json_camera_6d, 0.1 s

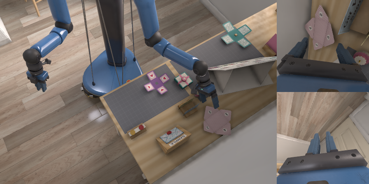R -538 -22 1191, -12 67 73, 96 26 -9, 21. L 396 61 1184, 37 82 44, -41 -28 87, 88. Base. Camera 1181, 2 -39 -92
{"right": {"position": [-0.538, -0.022, 1.191], "rotation": [0.248, -0.691, 0.679, 0.962, 0.259, -0.087], "gripper": 0.021}, "left": {"position": [0.396, 0.061, 1.184], "rotation": [-0.833, 0.499, -0.238, -0.415, -0.280, 0.866], "gripper": 0.088}, "base": [0.000, 0.000, 0.000]}

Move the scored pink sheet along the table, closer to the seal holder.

{"right": {"position": [-0.538, -0.021, 1.191], "rotation": [0.247, -0.691, 0.679, 0.962, 0.259, -0.087], "gripper": 0.021}, "left": {"position": [0.396, 0.061, 1.182], "rotation": [-0.833, 0.499, -0.237, -0.414, -0.280, 0.866], "gripper": 0.088}, "base": [0.000, 0.000, 0.000]}
